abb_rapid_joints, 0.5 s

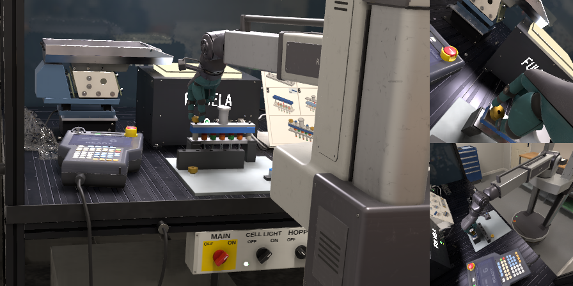R joints -10 87 228 -8 -51 13, 856 144 132, 0 0 -100, 100 0 0, 0, tips 4 34 123, 26 58 122, 7 34 79, -8 30 74, -17 32 64. Torso joints 673. Base. Camera -930 640 509, 93 -29 -23, -28 -96 6
MoveAbsJ [-10.4,86.8,228.3,-7.8,-50.6,13.2], vmax, fine, tool0;
g_MoveTo 0.0;
Set_thumb [3.8,34.0,122.8];
Set_index [25.7,58.5,122.1];
Set_middle [6.7,34.4,79.1];
Set_ring [-7.7,29.9,74.0];
Set_little [-17.3,32.1,64.0];
Set_torso [672.8];
Set_base [0.0,0.0,0.0];

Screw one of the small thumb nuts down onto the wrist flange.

Set_thumb [19.6,47.4,116.6];
Set_index [18.6,48.7,118.5];
Set_middle [5.9,34.5,80.5];
Set_ring [-7.7,30.0,74.2];
Set_little [-17.2,32.1,64.1];
